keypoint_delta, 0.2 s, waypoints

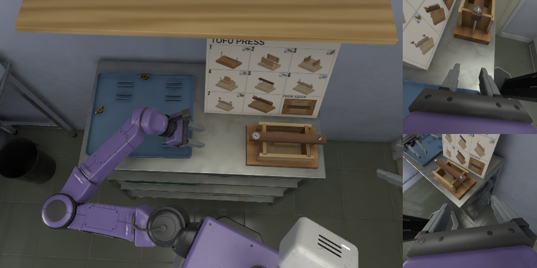R 540 840 226, -56 64 53, 69 0 73, 94. L -10 954 340, 73 68 -1, -2 0 -100, 46. Base. Camera 1048, -1 94 35, 100 1 0

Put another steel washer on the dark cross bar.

R500500500 L451524502498499497500499497 B500500500
